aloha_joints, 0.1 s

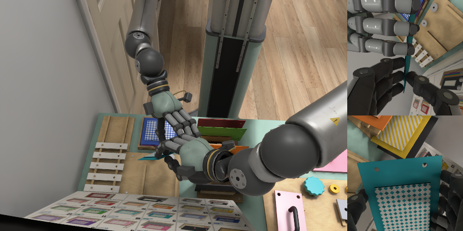R joints -20 14 -8 117 -31 -32 -10, 475 -87 177, 67 50 -54, 15 62 77, 106, tips 0 -65 145, 23 59 147, 0 59 147, -23 59 147. L joints 73 16 -94 65 -51 32 5, 539 -90 238, -28 -70 -66, 63 38 -68, 1, tips 0 10 144, 23 -8 146, 0 -8 146, -23 -8 146. Torso joints 913. Base. Camera 793 0 783, -55 -17 -82, -26 96 -2
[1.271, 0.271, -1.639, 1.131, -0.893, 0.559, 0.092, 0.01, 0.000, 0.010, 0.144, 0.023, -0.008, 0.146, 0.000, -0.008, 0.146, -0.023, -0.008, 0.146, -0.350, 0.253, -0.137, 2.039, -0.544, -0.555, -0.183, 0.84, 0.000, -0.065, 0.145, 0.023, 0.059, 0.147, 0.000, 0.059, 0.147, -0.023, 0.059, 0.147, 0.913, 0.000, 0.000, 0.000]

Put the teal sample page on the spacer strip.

[1.271, 0.269, -1.639, 1.128, -0.894, 0.559, 0.092, 0.12, 0.000, 0.018, 0.144, 0.023, -0.015, 0.146, 0.000, -0.015, 0.147, -0.023, -0.015, 0.146, -0.354, 0.255, -0.134, 2.037, -0.544, -0.548, -0.183, 0.72, 0.000, -0.056, 0.147, 0.023, 0.054, 0.147, 0.000, 0.054, 0.147, -0.023, 0.054, 0.148, 0.913, 0.000, 0.000, 0.000]
